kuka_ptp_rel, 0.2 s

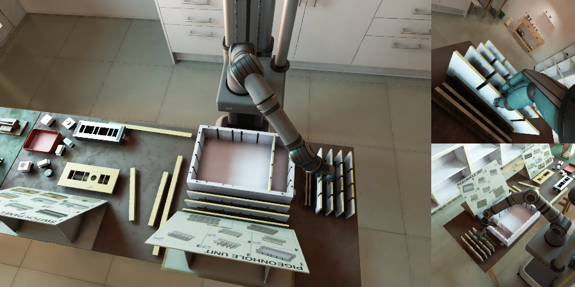R joints -5 49 36 85 11 35 -72, 451 346 76, 0 0 -100, 1 100 0, 4, tips 12 30 105, 18 46 106, 3 47 106. Torso joints 543. Base. Camera 877 96 1079, -45 -15 -88, -17 98 -8

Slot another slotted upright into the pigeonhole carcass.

PTP_REL {A1 0.04, A2 -0.15, A3 0.03, A4 0.05, A5 0.02, A6 0.08, A7 0.05}
GRIP(0.0)
SET_thumb({thumb_x 2.9, thumb_y 21.6, thumb_z -8.6})
SET_index({index_x -0.9, index_y -8.5, index_z -5.5})
SET_middle({middle_x -0.1, middle_y -9.1, middle_z -3.6})
